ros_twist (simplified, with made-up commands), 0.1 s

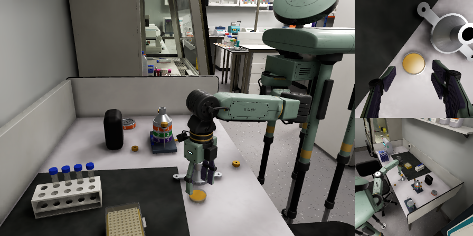R 730 392 856, 0 0 -100, -87 -49 1, 69. Base. Camera 957 966 1312, -25 -89 -38, -97 26 1

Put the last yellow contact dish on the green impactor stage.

twist: {linear: {x: 0.003, y: -0.001, z: -0.054}, angular: {x: 0.00, y: 0.00, z: 0.00}}
gripper: {position: 0.069}
cmd_vel: {linear: {x: 0.000, y: 0.000}, angular: {z: 0.00}}
